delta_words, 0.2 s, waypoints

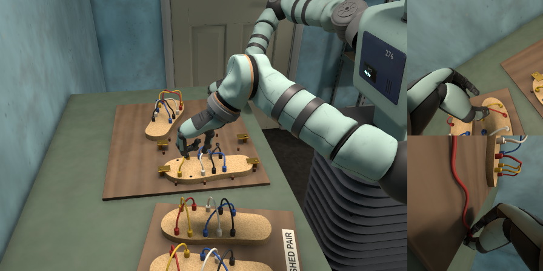R 42 615 1190, -8 76 64, -99 0 -13, 0, tips 13 29 104, 13 47 105, 5 37 58. L -19 422 570, 0 98 22, 95 -7 30, 15, tips 12 -20 104, 13 -58 105, 5 -37 62. Base. Camera 632, 0 56 83, 100 0 0

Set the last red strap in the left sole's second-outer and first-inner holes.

R right 0 close 1t501514495i502487495m500500498 L close 1t500500500i500500500m500500500 B500500500
